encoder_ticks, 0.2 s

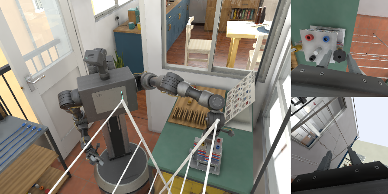R joints -33 -4 0 108 -21 47 116, 344 -174 785, 81 19 55, -31 -67 68, 50. L joints 119 3 132 62 64 45 66, 633 425 966, 0 0 -100, 65 -76 0, 47. Torso joints 625. Base. Camera 1220 -90 1862, -77 23 -59, 33 94 -6
1669,2007,2048,3281,1807,2583,3364,50,3407,2079,3549,2758,2781,2564,2803,47,625,0,0,2048

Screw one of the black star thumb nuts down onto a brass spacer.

1669,2007,2048,3282,1807,2583,3364,50,3410,2079,3554,2762,2773,2566,3089,47,624,0,0,2048
